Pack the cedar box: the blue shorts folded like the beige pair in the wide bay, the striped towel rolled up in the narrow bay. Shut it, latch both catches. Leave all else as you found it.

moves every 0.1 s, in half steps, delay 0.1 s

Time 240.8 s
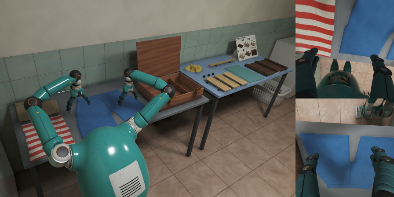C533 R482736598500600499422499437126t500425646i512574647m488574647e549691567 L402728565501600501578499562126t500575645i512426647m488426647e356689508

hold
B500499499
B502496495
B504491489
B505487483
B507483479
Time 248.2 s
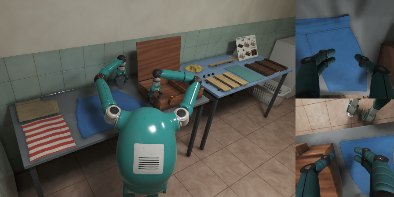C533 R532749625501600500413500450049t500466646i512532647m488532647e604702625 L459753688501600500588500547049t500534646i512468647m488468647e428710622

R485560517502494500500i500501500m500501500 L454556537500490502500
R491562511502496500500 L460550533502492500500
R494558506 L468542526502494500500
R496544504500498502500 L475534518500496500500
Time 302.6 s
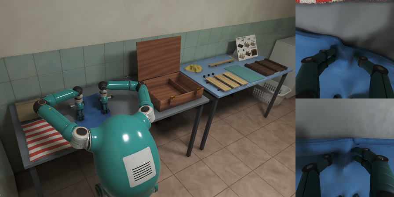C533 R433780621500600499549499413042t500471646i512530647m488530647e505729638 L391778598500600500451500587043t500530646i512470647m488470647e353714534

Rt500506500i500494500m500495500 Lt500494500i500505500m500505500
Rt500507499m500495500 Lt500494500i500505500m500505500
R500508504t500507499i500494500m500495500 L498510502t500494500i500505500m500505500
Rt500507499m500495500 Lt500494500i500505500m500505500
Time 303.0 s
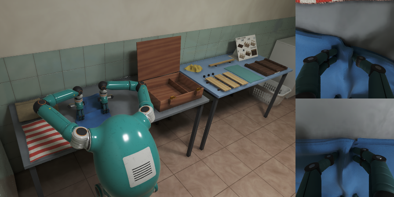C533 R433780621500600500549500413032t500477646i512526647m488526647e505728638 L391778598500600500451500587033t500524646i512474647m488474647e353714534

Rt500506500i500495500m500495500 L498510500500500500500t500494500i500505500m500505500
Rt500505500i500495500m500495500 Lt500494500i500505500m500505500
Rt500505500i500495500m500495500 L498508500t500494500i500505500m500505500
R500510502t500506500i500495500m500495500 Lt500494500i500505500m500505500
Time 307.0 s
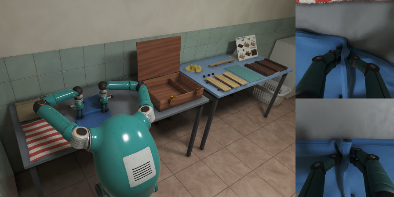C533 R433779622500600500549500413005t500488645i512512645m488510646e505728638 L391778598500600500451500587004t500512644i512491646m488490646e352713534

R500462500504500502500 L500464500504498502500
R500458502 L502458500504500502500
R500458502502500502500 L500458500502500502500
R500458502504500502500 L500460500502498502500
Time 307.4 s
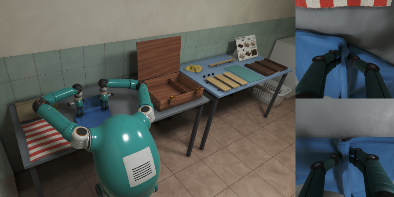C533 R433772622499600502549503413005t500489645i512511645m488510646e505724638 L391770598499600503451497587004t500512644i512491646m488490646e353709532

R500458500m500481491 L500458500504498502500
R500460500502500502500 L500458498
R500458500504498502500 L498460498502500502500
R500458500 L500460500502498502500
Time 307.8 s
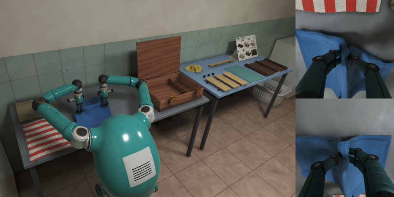C533 R433762622497600505549506413005t500489645i512511645m488510646e505720637 L391761598498600505450495587004t500512644i512491646m488490646e353706531

R500460500504500502500e498472494 L500460500502498502500
R498470500e500472494 L500468500504500502500
R500478500e502474494 L500478500502500502500
R500488500 L500490500
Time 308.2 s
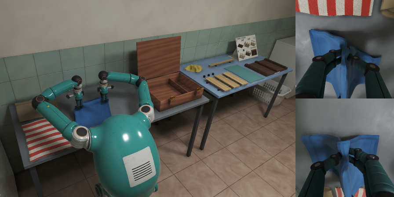C533 R433755622496600507550508414005t500489645i512511645m488510645e505714636 L391753598496600507450492586004t500512644i512491646m488490646e354703530

hold
hold
hold
hold
R500488500502500502500 L500488500502500502500
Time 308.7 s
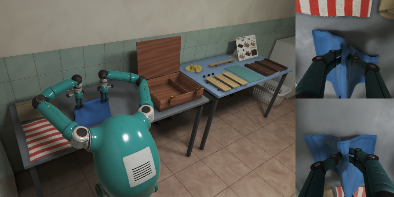C533 R433754622496600507550508414005t500489645i512511645m488510645e505714636 L391752598496600507450492586004t500512644i512491646m488490646e355702530

R500474500504498502500 L500474500504500502500
R502458500506498504500e507464489 L500458498506498504500e505476490
R500448500508498505500e509452487 L498446498508498505500e509470487
R500436500508498505500e505458486 L500436500510498505500e509470487
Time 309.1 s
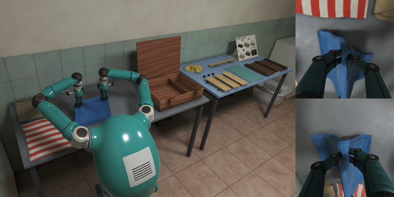C533 R433745622493599512551513415005t500488645i512511645m488510645e506707634 L391744598493599511449487585004t500512644i512491646m488490646e356698528

R500430502508498505500e505456484 L500432500510498505500e511470489
R498430504510498505500e507448479 L498430500508498505500
R498430504510498505500e505456482 L498430500509498507500
R498430504510498505500e501466484 L498432502511498507500
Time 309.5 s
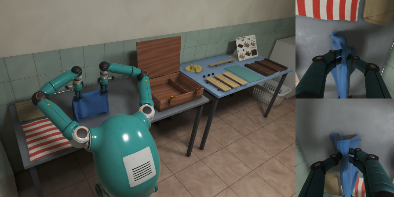C533 R432730623489598518551521417005t500488645i512511645m488510645e507697630 L391728598489598518449479583004t500512644i512491646m488490646e358691526

R498430504511498507500 L498432502510498505500
R496430504511496507500 L498430502510498505500
R498432504510498505500 L500430502511496507500
R496432506513498507500 L498432502511498507500
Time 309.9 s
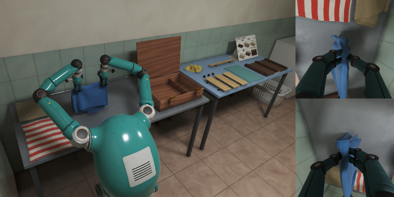C533 R431715625484595525552530420005t500488645i512511645m488510645e506691627 L390713599484595525448470580004t500512644i512491646m488490645e362686525

R495432508513500507500 L496432504513500507500
R495432508513500507500e496468478 L495432508515500509500
R493432511515500509500e498468476 L493432513515500509500
R493432513515500509500e494472478 L493434513513500509500
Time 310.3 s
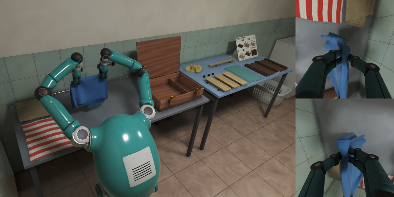C533 R430700627478591534550541423005t500488645i512511645m488509645e505684622 L389698600478591535451459577004t500512644i512491646m488491645e366680525

R493434515513500509500t500526485e491474479 L491434515513498509500
R491438515513500509500e491476481 L489438517513500509500
R491446515513500507500e491478481 L489446515513500507500
R493458511510500505500 L491458511510500505500
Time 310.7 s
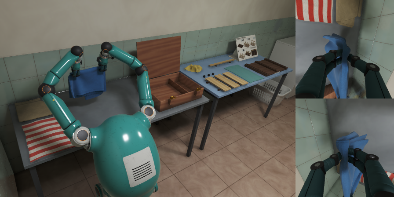C533 R427686631472586542547550428005t500488645i512510645m488509645e503679617 L387684604473586543453449572004t500512644i512491646m488491645e371676525

R496472506506500504500 L495472508506500506500
R498484504 L498484504
R500494502502500502500
hold
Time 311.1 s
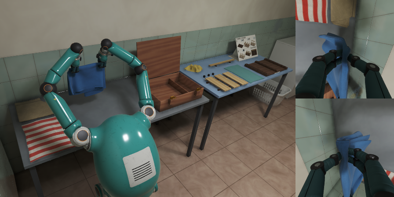C533 R427682632471585544546553429005t500488645i512510645m488509645e502678616 L386680605471584545454447571004t500512644i512491646m488491645e373675525

hold
hold
hold
hold
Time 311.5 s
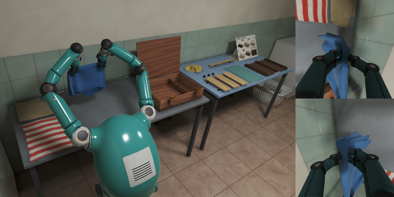C533 R427682632471585545546553429005t500488645i512510645m488509645e502678616 L386681605471584545454446571004t500512644i512491646m488491645e373675525

hold
hold
hold
hold
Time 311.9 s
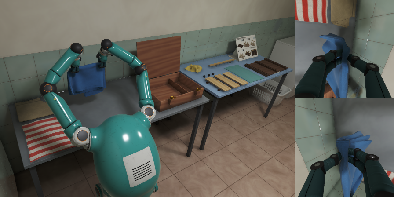C533 R427682632471585545546553429005t500488645i512510645m488509645e502678616 L386681605471584545454446571004t500512644i512491646m488491645e373675525

hold
hold
hold
hold
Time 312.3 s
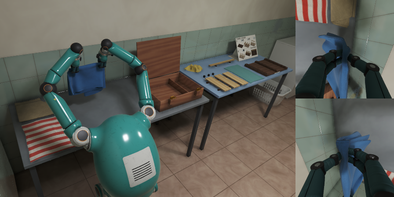C533 R427682632471585545546553429005t500488645i512510645m488509645e502678616 L386681605471584545454446571004t500512644i512491646m488491645e373675525

hold
hold
hold
hold
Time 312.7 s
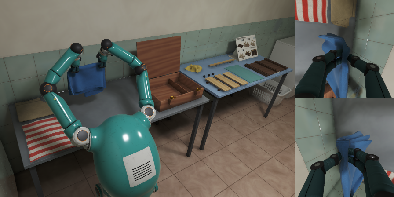C533 R427682632471585545546553429005t500488645i512510645m488509645e502678616 L386681605471584545454446571004t500512644i512491646m488491645e373675525

hold
hold
hold
hold
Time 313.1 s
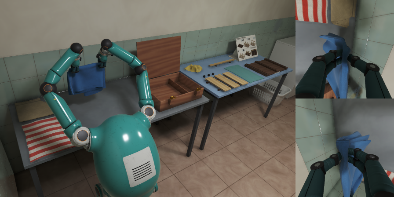C533 R427682632471585545546553429005t500488645i512510645m488509645e502678616 L386681605471584545454446571004t500512644i512491646m488491645e373675525

hold
hold
hold
hold
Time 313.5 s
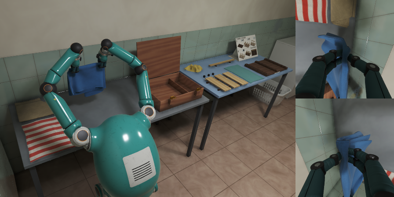C533 R427682632471585545546553429005t500488645i512510645m488509645e502678616 L386681605471584545454446571004t500512644i512491646m488491645e373675525

hold
hold
hold
hold
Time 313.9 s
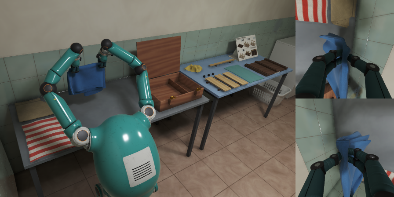C533 R427682632471585545546553429005t500488645i512510645m488509645e502678616 L386681605471584545454446571004t500512644i512491646m488491645e373675525

hold
hold
hold
hold
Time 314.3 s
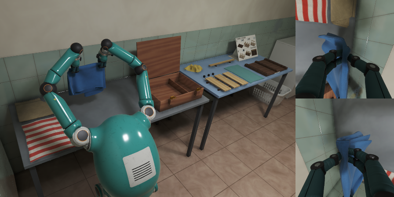C533 R427682632471585545546553429005t500488645i512510645m488509645e502678616 L386681605471584545454446571004t500512644i512491646m488491645e373675525

hold
hold
hold
hold
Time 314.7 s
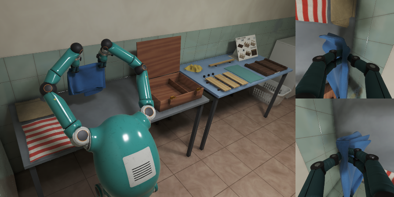C533 R427682632471585545546553429005t500488645i512510645m488509645e502678616 L386681605471584545454446571004t500512644i512491646m488491645e373675525

hold
hold
hold
hold
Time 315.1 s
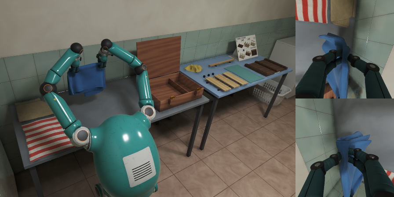C533 R427682632471585545546553429005t500488645i512510645m488509645e502678616 L386681605471584545454446571004t500512644i512491646m488491645e373675525

hold
hold
hold
hold
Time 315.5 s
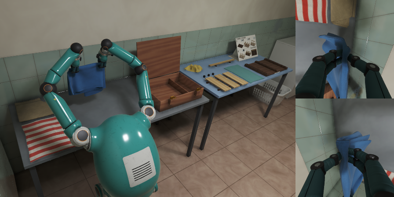C533 R427682632471585545546553429005t500488645i512510645m488509645e502678616 L386681605471584545454446571004t500512644i512491646m488491645e373675525

hold
hold
hold
hold
hold
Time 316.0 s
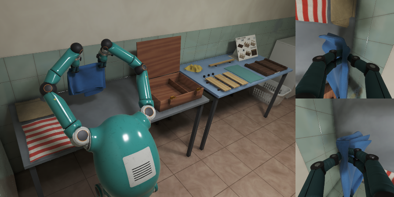C533 R427682632471585545546553429005t500488645i512510645m488509645e502678616 L386681605471584545454446571004t500512644i512491646m488491645e373675525

hold
B500499500
B500497500
B500495500
B500493500
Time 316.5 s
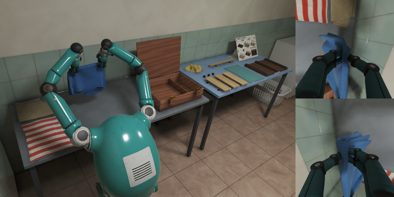C533 R427682632471585545546553429005t500488645i512510645m488509645e503678617 L387681605471584545454446571004t500512644i512491646m488491645e374675526

B500491499
B500489499
B500487500
B500485500
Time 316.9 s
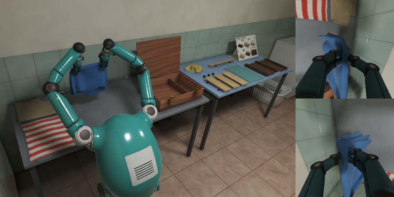C533 R431682634471585545546553429005t500488645i512510645m488509645e507678619 L390681608471584545454446571004t500512644i512491646m488491645e378675529

B500483500
B500481499
B500480499
B500478499
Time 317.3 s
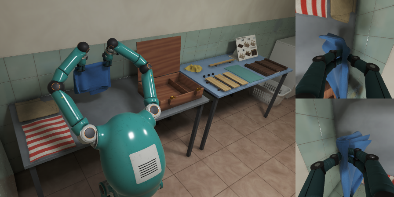C533 R438682639471585545546553429005t500488645i512510645m488509645e514678624 L397681612471584545455446571004t500512644i512491646m488491645e384675534

B500476500
B500474500
B500473499
B500472499
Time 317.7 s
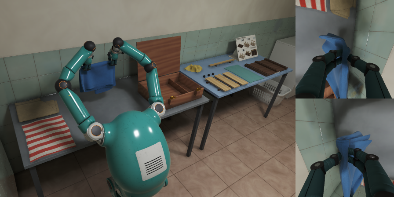C533 R447682645471585545546553429005t500488645i512510645m488509645e524678630 L406681618471584545455446571004t500512644i512491646m488491645e394675540

B500470499
B500468500
B500467500
B500467499
